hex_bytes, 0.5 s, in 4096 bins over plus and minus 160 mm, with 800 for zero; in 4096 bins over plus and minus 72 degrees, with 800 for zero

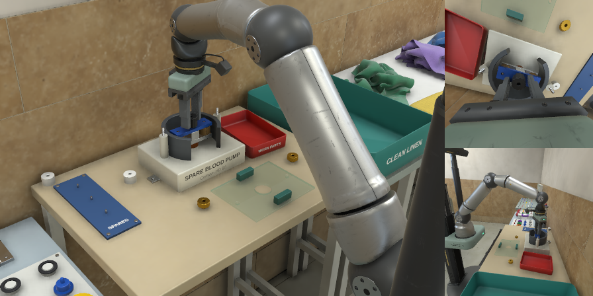R -63 589 1104, 1 100 0, -45 0 -89, 38. Camera 710, 1 52 86, 100 -1 0

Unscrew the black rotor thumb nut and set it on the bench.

8057FD7FC8007FF78BFFF
